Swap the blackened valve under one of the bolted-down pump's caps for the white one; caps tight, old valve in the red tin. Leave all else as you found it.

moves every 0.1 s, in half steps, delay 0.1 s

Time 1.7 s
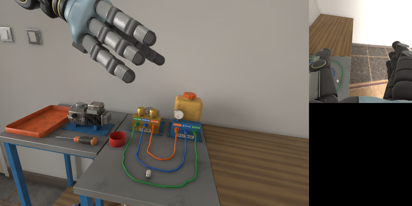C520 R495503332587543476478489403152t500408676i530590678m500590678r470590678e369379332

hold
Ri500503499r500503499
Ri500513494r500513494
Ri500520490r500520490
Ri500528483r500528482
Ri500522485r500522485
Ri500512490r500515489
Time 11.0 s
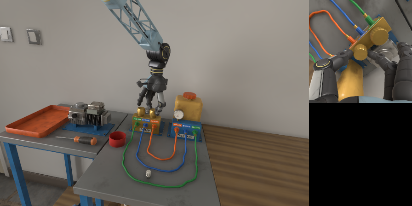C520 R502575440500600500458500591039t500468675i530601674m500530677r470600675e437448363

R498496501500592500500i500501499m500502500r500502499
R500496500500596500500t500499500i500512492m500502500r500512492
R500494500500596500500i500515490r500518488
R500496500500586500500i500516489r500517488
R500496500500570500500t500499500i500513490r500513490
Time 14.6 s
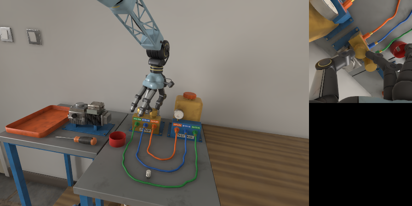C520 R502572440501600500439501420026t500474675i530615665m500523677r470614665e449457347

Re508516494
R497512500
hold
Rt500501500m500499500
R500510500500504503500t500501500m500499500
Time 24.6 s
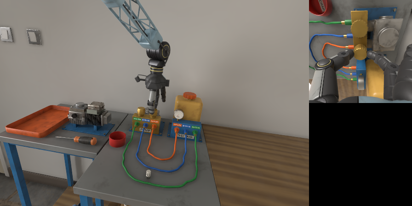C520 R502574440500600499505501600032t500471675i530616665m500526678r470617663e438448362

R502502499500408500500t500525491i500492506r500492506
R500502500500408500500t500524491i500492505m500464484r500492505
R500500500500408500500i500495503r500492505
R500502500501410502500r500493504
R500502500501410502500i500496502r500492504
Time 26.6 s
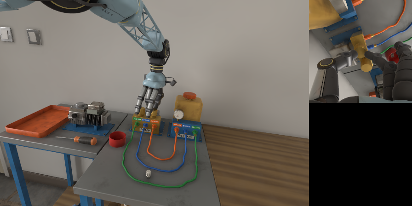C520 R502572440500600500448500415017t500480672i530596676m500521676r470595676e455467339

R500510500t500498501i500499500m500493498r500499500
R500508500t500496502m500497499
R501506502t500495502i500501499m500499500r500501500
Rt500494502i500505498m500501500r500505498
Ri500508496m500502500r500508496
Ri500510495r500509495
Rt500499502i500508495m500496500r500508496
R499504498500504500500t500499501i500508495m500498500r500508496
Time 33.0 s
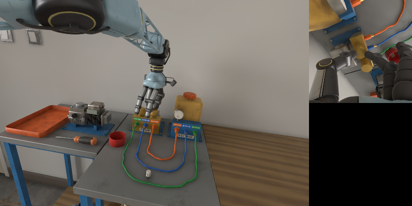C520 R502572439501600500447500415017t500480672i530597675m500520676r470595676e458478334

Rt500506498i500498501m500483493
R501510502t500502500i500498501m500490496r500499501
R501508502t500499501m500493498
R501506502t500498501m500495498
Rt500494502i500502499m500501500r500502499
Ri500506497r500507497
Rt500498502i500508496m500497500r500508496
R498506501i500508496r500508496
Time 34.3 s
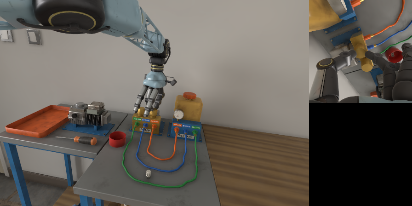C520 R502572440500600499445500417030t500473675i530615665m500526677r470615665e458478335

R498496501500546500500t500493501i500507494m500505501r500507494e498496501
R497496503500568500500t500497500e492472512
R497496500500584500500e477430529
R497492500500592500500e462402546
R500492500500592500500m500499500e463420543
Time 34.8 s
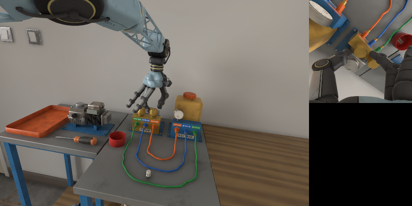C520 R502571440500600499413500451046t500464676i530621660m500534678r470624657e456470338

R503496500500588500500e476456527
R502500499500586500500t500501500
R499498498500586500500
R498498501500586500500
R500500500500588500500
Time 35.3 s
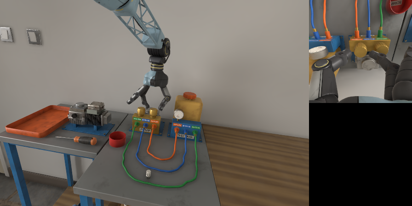C520 R502570440500600500408500538045t500465676i530621660m500533678r470624657e449456347

R500504500500588500500e488486514
R500502500499588498500
R498504501499590498500
R498506501502590499500
R500510500502590499500e490492516
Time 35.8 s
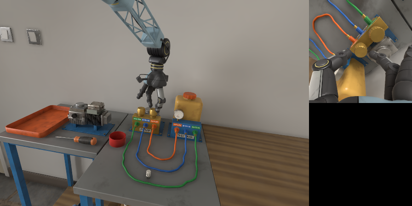C520 R502571440500600499466501594045t500465676i530621660m500533678r470624657e445452352

R500508500500590500500
R498510501500590500500
R500508503500582500500
R500506500500572500500
R500504500500548500500
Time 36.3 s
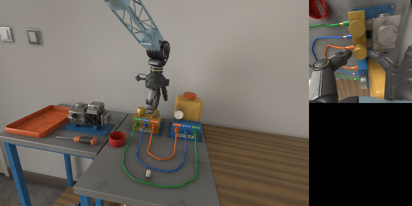C520 R502573440500600499537501593045t500465676i530621660m500533678r470624657e442451357

hold
hold
hold
R500500500500496500500m500499500
R500500500500494500500t500504500m500495500
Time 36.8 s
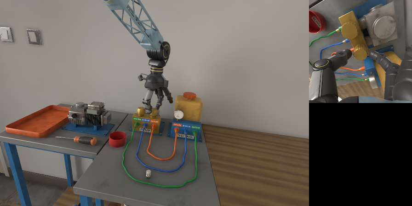C520 R502574440500600499556501583045t500465676i530621660m500533678r470624657e441450359

R502500499500494500500
R502500499500494500500t500504500m500495500
R500500500500492500500t500504500m500495500
R500500500500484500500t500501501m500499500
R500500500500456500500t500508498i500502498m500486496r500497502e513510484
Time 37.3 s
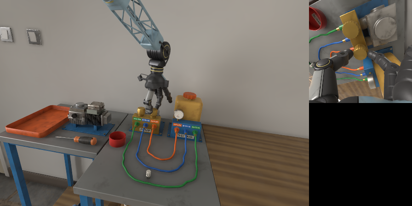C520 R502574440500600499550501587036t500469676i530621660m500528679r470624657e441450358

R500500500500428500500t500518494i500498501m500472489r500493506
R499502498500412500500t500525490i500495504m500462482r500492506
R499500498500408500500i500493505m500465484r500492506
R500500497500410500500t500524491i500495504m500464484r500492506
R500500497500410500500i500497502r500492505e518518475
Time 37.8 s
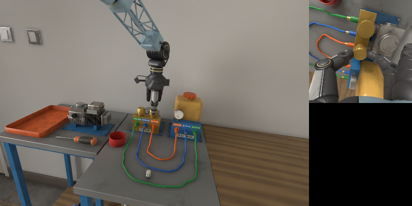C520 R502574440500600499482501598032t500471675i530611668m500526678r470615664e445454353

R500500497500410500500i500499500r500492505
R502500499501410502500r500492505
R500500500498410501500i500501499r500492504
R500500500500410500500t500523492r500493504
R500498500500412500500r500493504e515520480
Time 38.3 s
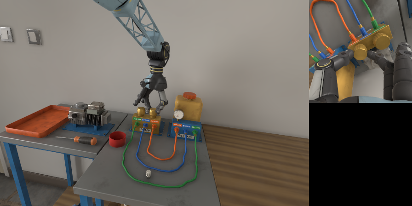C520 R502574440500600500420500560032t500471675i530603673m500526678r470605671e449458348

R502498499500412500500
R502498499500414500500r500495503
R500498500500414500500r500495502e516526479
R500498500498414501500e525550467
R500496500498412501500t500522492m500465485r500498501e531572459
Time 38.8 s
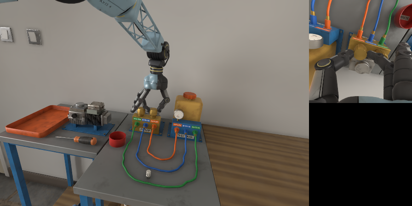C520 R502574440500600500403500475032t500471675i530603673m500526678r470595676e454466341

R500496500500412500500e533588455
R502496499501412502500e529596459
R502496499501424502500m500466485e520584474
R502496499500458500500
hold
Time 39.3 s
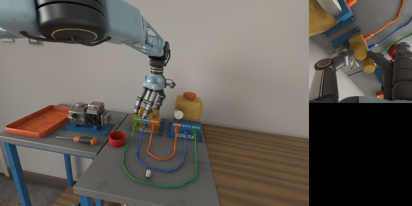C520 R502574440499600500446500416032t500471675i530603673m500526678r470595676e460486333

hold
R500494500500504500500t500518494m500471488
R500492500500506500500t500508498i500502499m500487496e501504502
R500490500500508500500t500499500i500501500m500500501
R500490500500512500500m500501500
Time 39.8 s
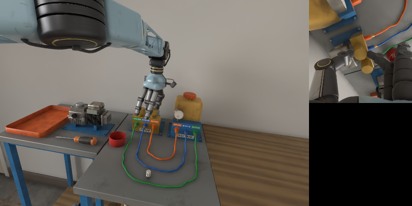C520 R502573440500600500446500416033t500471675i530603674m500527678r470595676e460487333

R499492498500534500500
R497496500500558500500t500498500i500499500m500501499
R498494501500576500500t500496500i500506496m500504499r500509496e491450518
R497490503500586500500t500495501i500512492m500505500r500515492e478410530
R497490503500590500500i500515489r500519489e467392542
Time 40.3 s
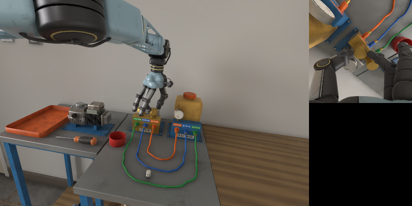C520 R502572440500600500418500443036t500469675i530603673m500528678r470596676e459481333

R497492500500588500500i500512491m500503500r500516489e465408543
R502494499500588500500i500510491r500515489e474442531
R502498499500586500500t500499500i500508494r500511492
R502500499500586500500r500507494
R500500500500586500500r500503497
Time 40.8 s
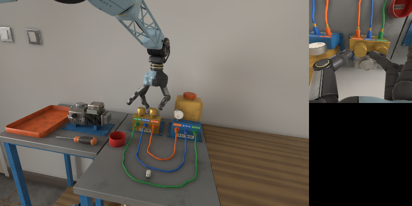C520 R502570440500600500402500521044t500466676i530621659m500533678r470621660e452462342

R498500501500586500500i500501499e492486512
R498502501500586500500
R500504500500588500500
R500506500500588500500r500501500
R498508501500588500500e488490514
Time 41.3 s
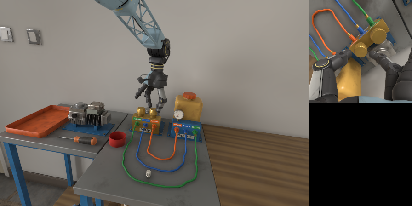C520 R502571440500600500448500585045t500465676i530624657m500533678r470624657e449457347

R500510500500590500500e490492516
R500508500500590500500e487488516
R500506503502588499500e487486518
R500506500500580497500
R499508498500566500500
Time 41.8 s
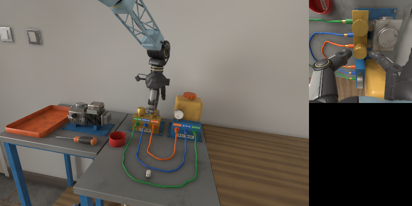C520 R502573440500600500535500594045t500465676i530625657m500533678r470625657e445453353

R500504500500538500500
R500500500500514500500
hold
hold
R498500501500496500500t500503500m500498500
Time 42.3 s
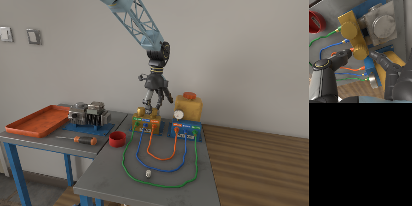C520 R502574440500600500557500582045t500465676i530625657m500533678r470625657e444453354

R497500500500494500500t500505500m500495500
R497500500500492500500t500505500
R500498500500492500500t500505500m500496500
R500498500500492500500t500501500m500496500
R500500500500486500500t500505498i500499501m500493498
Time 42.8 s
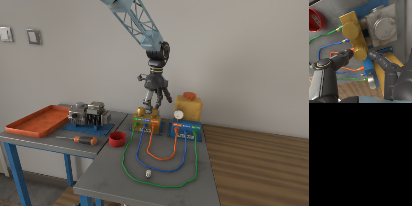C520 R502574440500600500552500586037t500469676i530625657m500529678r470625657e444453354

R500500500500456500500t500515495i500494505m500479493r500496503
R500500500500426500500t500524491i500493506m500466486r500493506e518518481
R502498499500412500500t500526490i500492506m500464484r500493506
R502498499500410500500t500527490i500492506m500464484r500492506
R502498499500410500500i500492506r500492506
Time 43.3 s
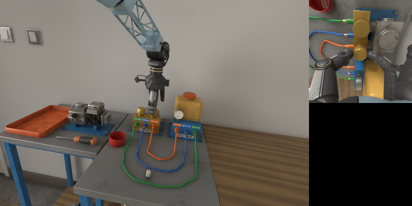C520 R502574440500600500499500600032t500471675i530617663m500526677r470618662e448456350

R502498499500410500500i500492505m500464484r500492506e516520482
R502498499500410500500i500492505r500492505
R502498499500410500500t500525490i500492505r500492505
R500498500500412500500t500525491i500492505m500464484r500493505e515522483
R500498500500414500500t500524491i500492505r500492504e518530481
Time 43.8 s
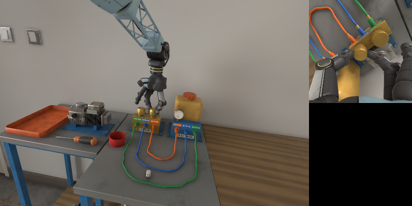C520 R502574440500600500425500567032t500471675i530605671m500527677r470606671e451461344

R501498502500414500500i500492504m500465485r500495502
R501498502500412500500r500500499e512524486
R500498500500412500500r500497501
R500496500500414500500i500497501r500494503e511520491
R498496501499414498500
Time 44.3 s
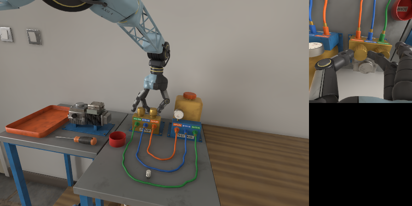C520 R502574440500600500400500492032t500471675i530596676m500527678r470600674e454467340

R498496501500414500500e513530484
R498496501500412500500e521558472
R498496501500410500500e527588463
R500494500500420500500e522588470
R499494498500454500500t500523491m500466485
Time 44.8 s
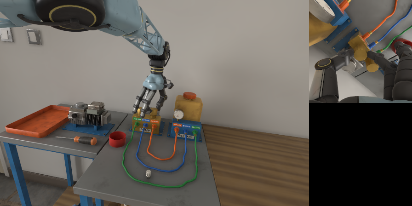C520 R502574440500600500437500423032t500471675i530594676m500527678r470595676e459484334

hold
Rt500523492
hold
Rt500515495m500477492
R497494500500504500500t500504499m500494499
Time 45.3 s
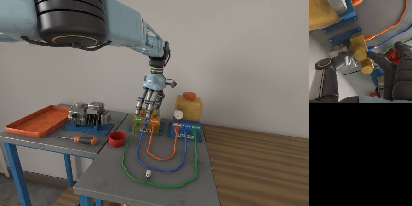C520 R502574440500600500447500415033t500471676i530594676m500527678r470595676e460485333

R499492498500506500500t500499500m500501500
R499490498500508500500
R499490498500514500500m500500499e501500502
R498494501500538500500t500499500m500501500
R498496501500562500500t500496500i500506497m500504500r500505497
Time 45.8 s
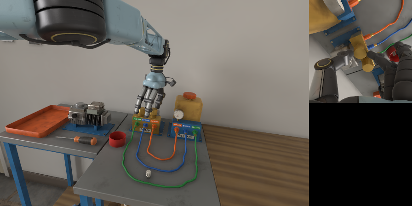C520 R502572440500600500435500424035t500470676i530594676m500528678r470595676e459484333

R498492501500578500500i500513494m500505500r500512494e487442516
R497490500500586500500i500520489m500504500r500519489e475406530
R498490501500590500500t500498500i500519488r500519488e465396543
R498494501500588500500i500514490r500515489e466418540
R502496499500588500500i500511491r500511491
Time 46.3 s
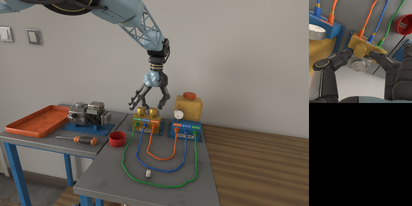C520 R501570440500600499400500492044t500466676i530617664m500533678r470616664e453464341

R502498499500586500500r500508494
R500500497500586500500i500505496
R498500501502586499500
R498500501500586500500i500501499
R500502500500586500500e488486514
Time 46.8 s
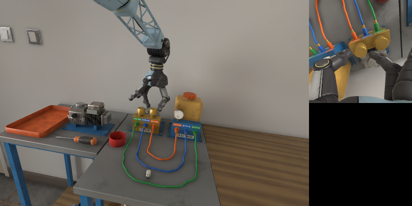C520 R502570440500600500425500567044t500465676i530625657m500533678r470624657e450458346

R498504501500588500500
R498506501500588500500i500504497
R500506503500590500500e488488517
R500508500500590500500i500503497
R500508500500590500500
